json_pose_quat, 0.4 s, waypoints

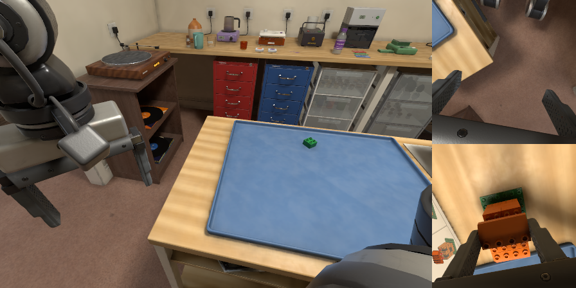R -108 -759 916, 0 0 -100, -64 77 0, 62. L 342 -9 997, 0 0 -100, 0 100 0, 110. Base. Camera 112 -47 1224, 65 -43 -62, -55 -84 0
{"right": {"position": [-0.108, -0.759, 0.916], "rotation": [0.000, 0.337, -0.941, 0.001], "gripper": 0.062}, "left": {"position": [0.342, -0.009, 0.997], "rotation": [0.000, 0.000, 1.000, 0.000], "gripper": 0.110}, "base": [0.000, 0.000, 0.000]}

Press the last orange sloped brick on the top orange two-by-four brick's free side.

{"right": {"position": [-0.106, -0.759, 0.898], "rotation": [-0.003, 0.338, -0.941, -0.001], "gripper": 0.052}}
